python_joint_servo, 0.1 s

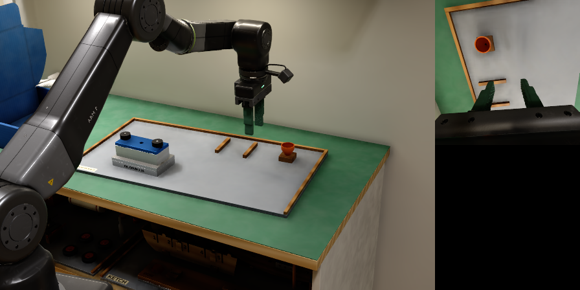R joints 15 64 39 0 77 86, 725 -242 111, 0 0 -100, -98 18 0, 47. Torso joints 467. Camera -561 -582 720, 85 29 -44, 30 -95 -4
arm.servo_j([0.257, 1.109, 0.684, 0.001, 1.347, 1.493])
arm.gripper.move(0.047)
torso.move(0.467)

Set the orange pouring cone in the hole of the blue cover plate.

arm.servo_j([0.316, 1.221, 0.464, 0.004, 1.453, 1.448])
